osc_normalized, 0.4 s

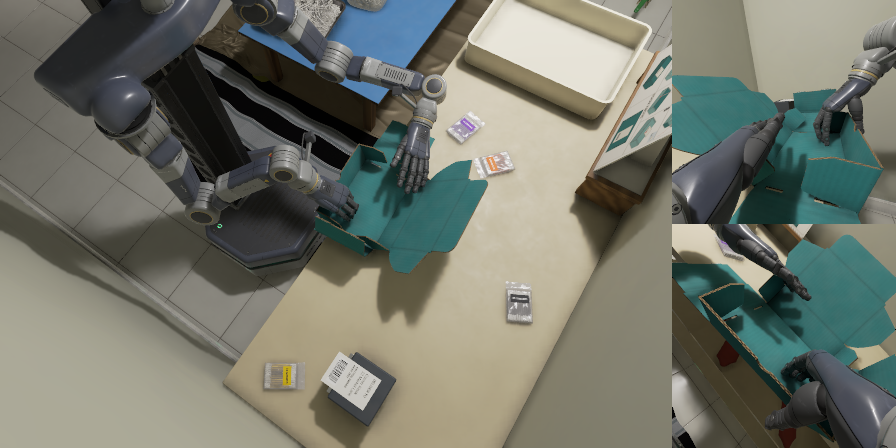R 434 -35 21, -8 1 -100, 95 30 -7, 64, tips 15 13 128, 21 90 128, 4 94 125, -12 96 122, -28 97 106. L 520 126 35, -22 -64 -73, -59 69 -43, 28, tips 56 -104 74, 26 -141 100, 4 -153 102, -17 -146 96, -40 -123 84. Base. Camera 795 -418 1194, -26 26 -93, 83 56 -7

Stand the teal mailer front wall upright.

[0.045, 0.020, 0.034, -0.063, 0.212, 0.001, -0.16, 0.004, 0.015, -0.005, 0.000, -0.030, -0.004, 0.000, -0.022, -0.003, 0.000, -0.020, 0.000, 0.000, -0.016, 0.005, -0.205, 0.034, -0.034, 0.014, -0.113, -0.191, 0.41, 0.000, 0.000, 0.000, 0.000, 0.000, 0.000, 0.000, 0.000, 0.000, 0.002, -0.001, 0.005, -0.001, -0.006, -0.002, 0.000, 0.000, 0.000]
